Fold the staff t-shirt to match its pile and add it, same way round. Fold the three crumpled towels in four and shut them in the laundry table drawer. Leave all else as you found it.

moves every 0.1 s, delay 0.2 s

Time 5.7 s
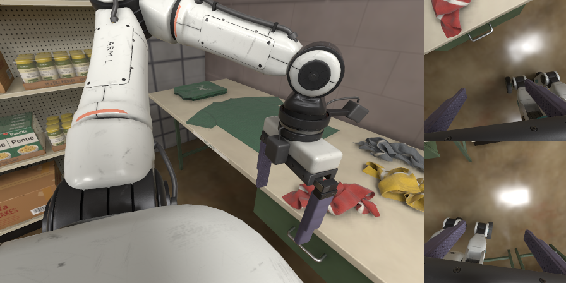C532 R576583190500600501530501405128e566530113 L533583315500600500530501405128e468495345 E572532

hold
hold
hold
hold
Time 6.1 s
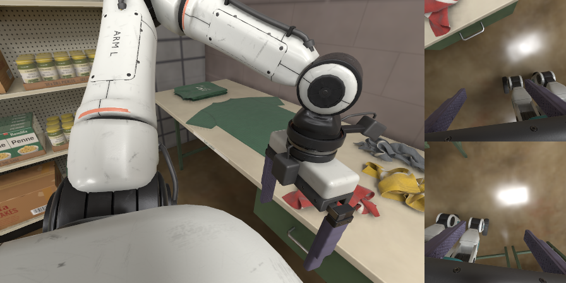C532 R574584180500600500530500405128e560532107 L533584309500600500530500405128e471492343 E572532

hold
R500500500 E494500
E474503
E444506
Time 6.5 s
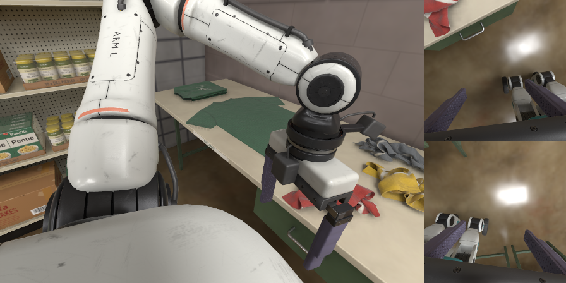C532 R574584180500600500530500405128e561532108 L533584309500600500530500405128e471493344 E572532

E411510
E383513
E362515
E352516
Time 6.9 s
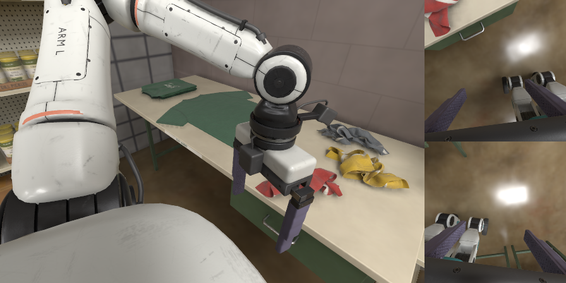C533 R582583196500600500548500412128e583532122 L516583314500600500548500412128e448492336 E561533

E353516
E366515
E388513
E419509
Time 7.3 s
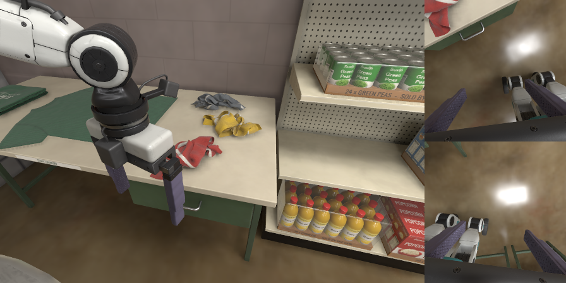C538 R582582257500600500593500464128e630530201 L456581306500600500593500464128e390490279 E521538

E453505
hold
hold
hold
